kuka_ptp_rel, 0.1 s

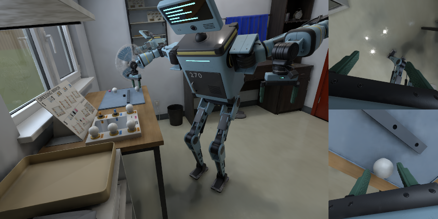R joints 108 126 -100 94 -85 70 -44, 122 -730 58, -2 -2 -100, 18 -98 1, 63. L joints 82 124 -56 141 -76 76 -134, 237 460 172, -1 1 -100, 41 -91 -1, 110. Torso joints 364. Base. Camera 1096 606 474, -65 -66 -39, -68 73 -9

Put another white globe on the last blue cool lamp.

R: PTP_REL {A1 1.11, A2 -0.18, A3 -1.28, A4 -0.23, A5 -0.65, A6 -0.32, A7 0.06}
L: PTP_REL {A1 -0.06, A2 -0.05, A3 -0.11, A4 0.00, A5 -0.11, A6 -0.07, A7 0.03}
